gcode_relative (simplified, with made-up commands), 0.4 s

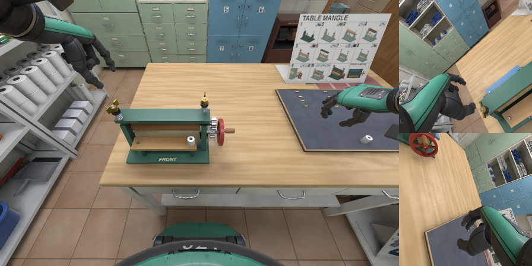R 432 -406 157, 21 -28 -94, 83 56 1, 30, tips 15 24 125, 24 69 126, 6 69 126, -10 40 66, -22 39 59. L 450 238 279, 0 0 -100, -100 9 0, 24, tips 22 -28 125, 21 -99 125, 5 -36 72, -9 -33 67, -19 -33 62. Base. Head 0 46. Camera 134 0 483, 60 0 -80, 0 -100 0

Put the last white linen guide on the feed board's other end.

T1 G91 G1 X8.3 Y-91.8 Z-29.8 A-0.8 B0.3 C-15.1 S30.0
T2 G91 G1 X0.0 Y0.0 Z0.0 A0.0 B0.0 C0.0 S24.3
